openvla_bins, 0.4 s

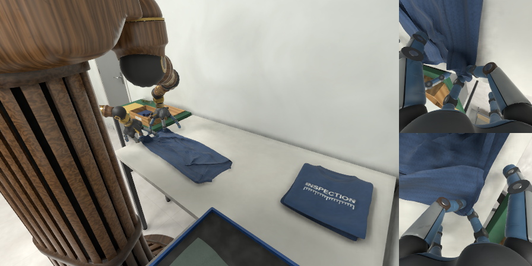R -267 -27 1513, 11 90 42, -26 -38 89, 0, tips 0 -11 177, 116 0 177, 1 6 179, -115 0 177. L -405 33 1391, 24 54 81, 2 83 -56, 0, tips 0 14 177, 116 0 177, -1 -6 179, -116 0 177. Base. Camera 694, -8 -88 -47

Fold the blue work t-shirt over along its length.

132 108 109 131 127 130 0 128 128 128 128 128 128 128 128 128 128 128 128 133 119 115 109 123 123 0 128 128 128 128 128 128 128 128 128 128 128 128 128 128 128
